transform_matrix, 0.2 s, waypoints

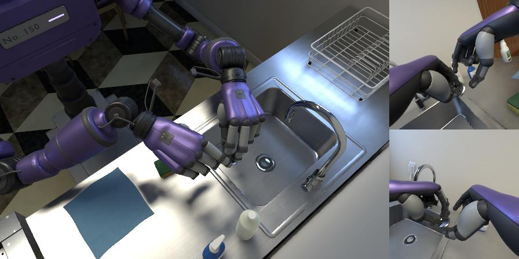R 912 233 334, 36 49 -79, 90 6 44, 54, tips 27 27 218, 27 137 219, 11 76 130, -17 70 116, -37 68 104. L 918 289 301, 39 -44 -81, -80 27 -54, 8, tips 26 -64 217, 42 -98 220, 11 -99 219, -18 -75 98, -39 -74 89. Camera 1231 -73 1232, -42 30 -85, 62 79 -3
right matrix: -0.261 0.898 0.355 0.912 0.868 0.057 0.493 0.233 0.423 0.437 -0.794 0.334; gripper: 0.054; thumb: 0.027 0.027 0.218; index: 0.027 0.137 0.219; middle: 0.011 0.076 0.130; ring: -0.017 0.070 0.116; little: -0.037 0.068 0.104
left matrix: -0.457 -0.799 0.390 0.918 -0.854 0.272 -0.444 0.289 0.249 -0.536 -0.807 0.301; gripper: 0.008; thumb: 0.026 -0.064 0.217; index: 0.042 -0.098 0.220; middle: 0.011 -0.099 0.219; ring: -0.018 -0.075 0.098; little: -0.039 -0.074 0.089

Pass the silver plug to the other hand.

right matrix: -0.265 0.889 0.372 0.923 0.862 0.046 0.504 0.248 0.431 0.455 -0.779 0.312; thumb: 0.027 0.026 0.218; little: -0.036 0.068 0.104
left matrix: -0.466 -0.780 0.417 0.924 -0.847 0.257 -0.465 0.282 0.256 -0.570 -0.781 0.302; gripper: 0.000; thumb: 0.027 -0.076 0.214; index: 0.040 -0.092 0.217; middle: 0.011 -0.093 0.217; ring: -0.018 -0.076 0.098; little: -0.038 -0.074 0.089
